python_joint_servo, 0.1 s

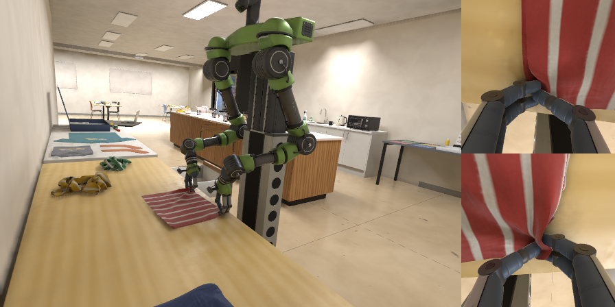R joints 1 -35 115 37 -85 81, 226 -164 813, 0 -5 -100, 6 -100 5, 0, tips 0 -4 140, 12 7 143, -12 7 143. L joints -10 -38 117 38 -74 93, 211 138 813, 0 5 -100, 3 -100 -5, 0, tips 0 1 139, 12 -5 142, -12 -4 142. Torso joints 719. Base. Camera 784 1033 1309, -54 -81 -21, -84 54 7
right.servo_j([0.022, -0.605, 2.016, 0.650, -1.492, 1.408])
right.gripper.move(0.000)
right.move_thumb(0.000, -0.004, 0.140)
right.move_index(0.012, 0.007, 0.143)
right.move_middle(-0.012, 0.007, 0.143)
left.servo_j([-0.183, -0.656, 2.037, 0.660, -1.290, 1.619])
left.gripper.move(0.000)
left.move_thumb(0.000, 0.001, 0.139)
left.move_index(0.012, -0.005, 0.142)
left.move_middle(-0.012, -0.004, 0.142)
torso.move(0.719)
base.move(0.000, 0.000, 0.000)

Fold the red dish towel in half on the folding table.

right.servo_j([-0.006, -0.607, 2.014, 0.648, -1.470, 1.428])
right.move_thumb(0.000, 0.010, 0.133)
right.move_index(0.012, -0.007, 0.137)
right.move_middle(-0.012, -0.006, 0.138)
left.servo_j([-0.215, -0.653, 2.033, 0.658, -1.270, 1.643])
left.move_thumb(0.000, -0.011, 0.133)
left.move_index(0.012, 0.006, 0.137)
left.move_middle(-0.012, 0.009, 0.137)
